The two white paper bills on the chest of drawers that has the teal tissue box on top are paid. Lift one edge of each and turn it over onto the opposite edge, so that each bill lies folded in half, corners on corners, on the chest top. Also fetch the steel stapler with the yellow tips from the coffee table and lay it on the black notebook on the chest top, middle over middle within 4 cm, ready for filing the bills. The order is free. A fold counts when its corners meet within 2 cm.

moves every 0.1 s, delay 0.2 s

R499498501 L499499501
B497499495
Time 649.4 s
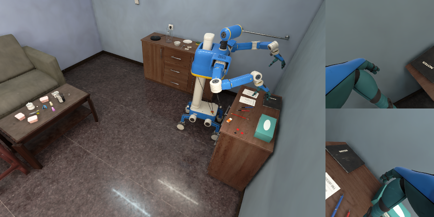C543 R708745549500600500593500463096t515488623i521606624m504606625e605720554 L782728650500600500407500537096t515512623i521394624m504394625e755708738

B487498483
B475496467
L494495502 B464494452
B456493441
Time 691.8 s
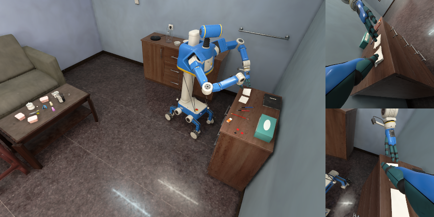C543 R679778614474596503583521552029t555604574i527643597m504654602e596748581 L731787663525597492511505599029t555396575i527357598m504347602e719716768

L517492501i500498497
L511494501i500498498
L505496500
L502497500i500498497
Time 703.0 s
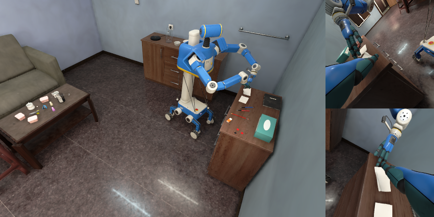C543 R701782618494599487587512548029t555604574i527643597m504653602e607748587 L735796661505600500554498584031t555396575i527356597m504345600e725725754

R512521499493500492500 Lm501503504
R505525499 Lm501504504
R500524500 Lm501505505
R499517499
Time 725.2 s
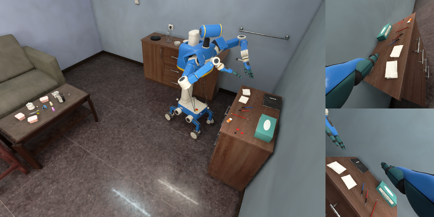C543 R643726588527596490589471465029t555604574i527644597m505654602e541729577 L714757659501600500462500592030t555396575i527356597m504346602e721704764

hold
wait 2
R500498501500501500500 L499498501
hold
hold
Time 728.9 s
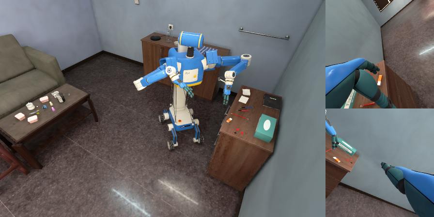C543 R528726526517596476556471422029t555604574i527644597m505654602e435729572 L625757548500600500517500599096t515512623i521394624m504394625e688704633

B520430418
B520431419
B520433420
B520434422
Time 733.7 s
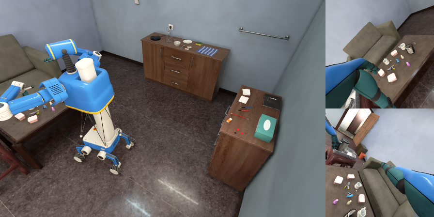C543 R218725646471596498405471494029t555604574i527644597m505654602e306729700 L185757551500600500574500433096t515512623i521394624m504394625e224704454

B533506463
B527506469
B521505476
B515503482
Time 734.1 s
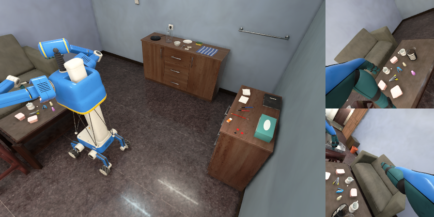C543 R212725662471596502405471507029t555604574i527644597m505654602e307729703 L167757572500600500564500424096t515512623i521394624m504394625e192704470

B509502489
hold
hold
hold
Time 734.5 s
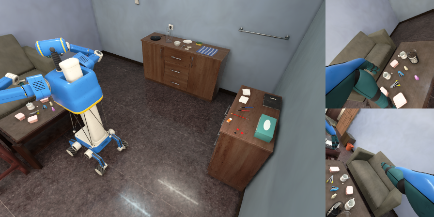C543 R211725668471596504405471512029t555604574i527644597m505654602e308729704 L161757582500600500560500420096t515512623i521394624m504394625e180704478

hold
hold
hold
R501501499 L501501499
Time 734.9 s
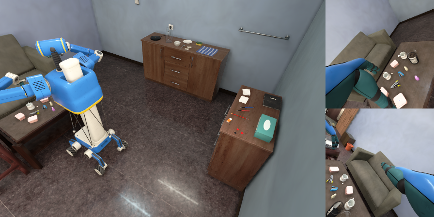C543 R212725668471596504405471513029t555604574i527644597m505654602e308729704 L161757582500600500560500420096t515512623i521394624m504394625e180704478

R501507499e500508500 L501507499e500509500
R501515499e499517500 L501515499e499517501
R501523500e501523500 L501523500e499523501
R501526500e502525499 L500526500e499525501
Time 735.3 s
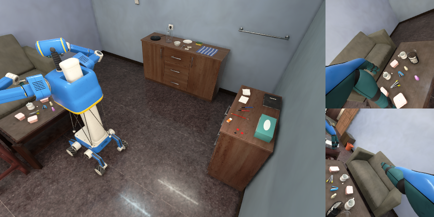C543 R212727668471596504405471513029t555604574i527644597m505654602e308730704 L161758581500600500560500420096t515512623i521394624m504394625e180705478

R501525500e501525499 L501525500e499525501
R501519499e499522500 L501520499e499522500
R501516499e499518500 L501516499e500519500
R501516499e499518500 L501516500e500519501
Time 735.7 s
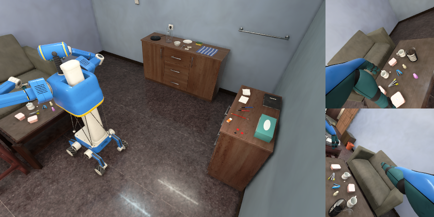C543 R212737668471596504405471513029t555604574i527644597m505654602e309740703 L161769582500600500560500420096t515512623i521394624m504394625e180714478

R501518499e499519500 L501518500e499520501
R501518500e499520500 L501518500e500520501
R501518500e499520501 L500518499e500520500
R501515500e497519501 L501515499e500520500
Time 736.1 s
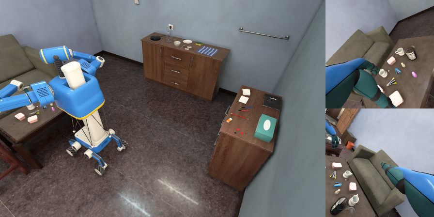C543 R212744668471596504405471513029t555604574i527644597m505654602e309747703 L161776582500600500560500420096t515512623i521394624m504394625e180722478

R501508499e497512501 L501508499e500514500
Le500505501
hold
hold
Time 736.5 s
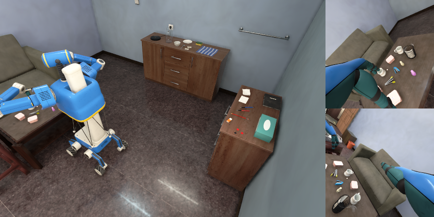C543 R212751668471596504405471512029t555604574i527644597m505654602e308754704 L161782582500600500560500420096t515512623i521394624m504394625e180729478

hold
L494505504500501500500t500496502i500502501m500502500
L488512508500502500500t500487501i500512501m500512500
L479521513500503500500t500487501
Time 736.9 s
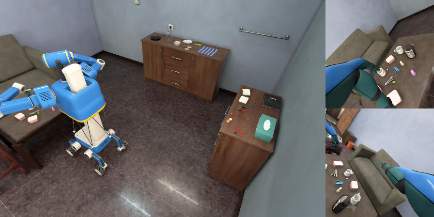C543 R212751668471596504405471513029t555604574i527644597m505654602e308755704 L161782582500600500560500420096t515512623i521394624m504394625e180729478

L473527517500504500500t500489500i500511500m500512500
L468531521500504500500t500490500i500510500m500512500
L466534522500505500500t500488500i500512500m500512500
L464535523500505501500t500489500i500511500m500512500
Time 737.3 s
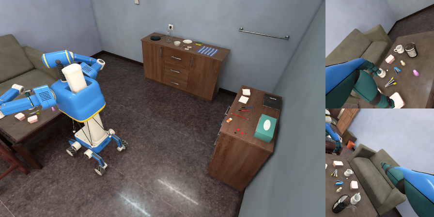C543 R212751668471596504405471513029t555604574i527644597m505654602e308755704 L153790586500600500557500418076t515498625i521407625m504406625e175736483

L464535523501505501500t500498500i500501500m500501500
L464535523501505501500t501487498i500508499m500505499
L465534522500505501500t500498500i500504500m500504500
L466536522500505501500i500502500m500501500
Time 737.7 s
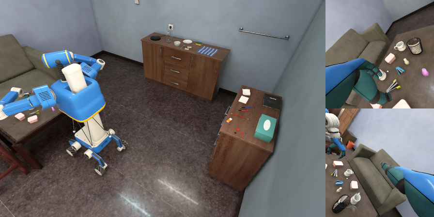C543 R212751668471596504405471513029t555604574i527644597m505654602e308755704 L139804596500600500551500414052t515487625i521419626m505419626e169748494

L468538521501505501500t499503500i500499500m500502500e493521534
L474543517501504501500
L480546512500503501500
L489548506
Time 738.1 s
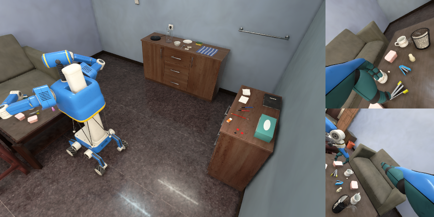C543 R212751668471596504405471513029t555604574i527644597m505654602e308755704 L125820604500600500544500410047t515484624i521422625m505421625e166757507

L496545502
L499538500
L500531499
L500522500
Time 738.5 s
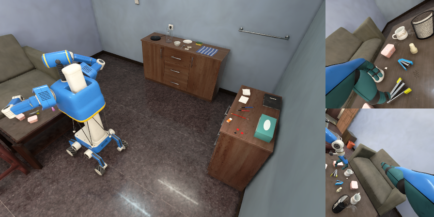C543 R212751668471596504405471513029t555604574i527644597m505654602e308755704 L119839608500600499542499409046t515484624i521422625m505423625e166767516

L501515500
L501507500
hold
hold
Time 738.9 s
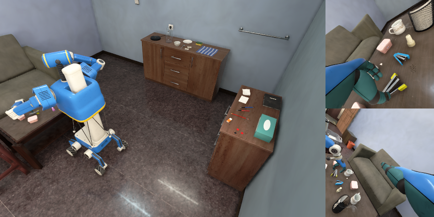C543 R212751668471596504405471513029t555604574i527644597m505654602e308755704 L119849608500600500542500409046t515484624i521422625m505423625e168773519

hold
L500499499
L500502499
L501504499
L501505499
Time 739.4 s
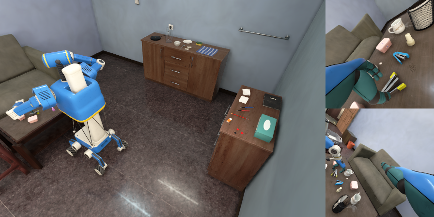C543 R212751668471596504405471513029t555604574i527644597m505654602e308755704 L119851608500600500542500409046t515484624i521422625m505423625e168773519

L500505498
L500505499
L501505499
L501505500
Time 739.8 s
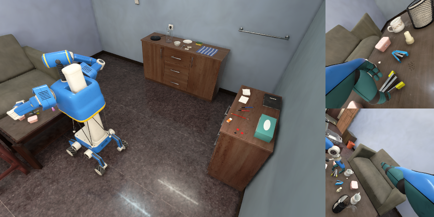C543 R212751668471596504405471513029t555604574i527644597m505654602e308755704 L119853607500600500542500409046t515484624i521422625m505423625e169774520

L501505499
L501504500
L501504500
L500504500
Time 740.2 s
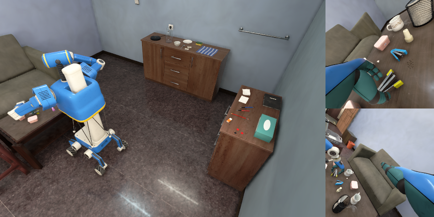C543 R212751668471596504405471513029t555604574i527644597m505654602e308755704 L119856607500600500542500409046t515484624i521422625m505423625e169776521

L500505499
L500505499
L501505499
L501505500
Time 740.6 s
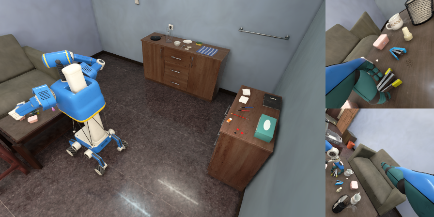C543 R212751668471596504405471513029t555604574i527644597m505654602e308755704 L119858607500600500542500409046t515484624i521422625m505423625e170777522

L501505500
L501498499
hold
hold
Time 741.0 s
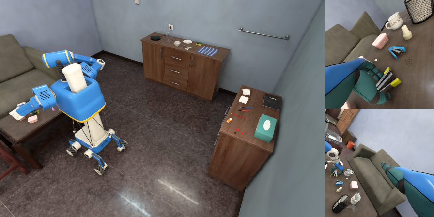C543 R212751668471596504405470513029t555604574i527644597m505654602e308755704 L119860608499600500542500409046t515484624i521423625m505423625e170778523

hold
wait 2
L500499500t500495500i500504500m500504500
hold
Li500505500m499504500
